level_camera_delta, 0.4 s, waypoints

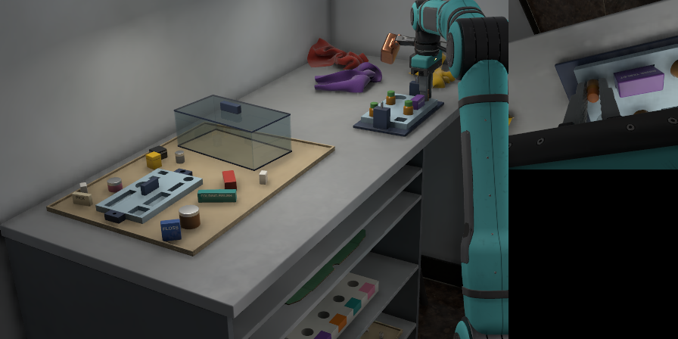R 440 694 1983, 0 100 0, -56 0 -83, 17. Base. Camera 735, -2 41 91, 100 6 0

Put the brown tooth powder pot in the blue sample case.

R500497500500500500514 B500500500
